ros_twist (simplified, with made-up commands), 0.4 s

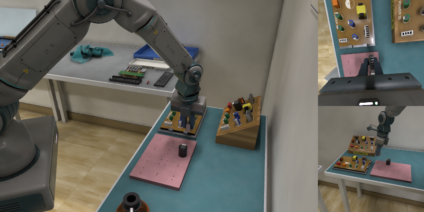R 619 78 94, 11 15 -98, 81 -59 0, 16. Camera 307 -649 616, 24 84 -49, 96 -28 -2

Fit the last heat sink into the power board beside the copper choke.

twist: {linear: {x: 0.140, y: 0.208, z: 0.006}, angular: {x: 0.00, y: 0.00, z: 0.00}}
gripper: {position: 0.000}
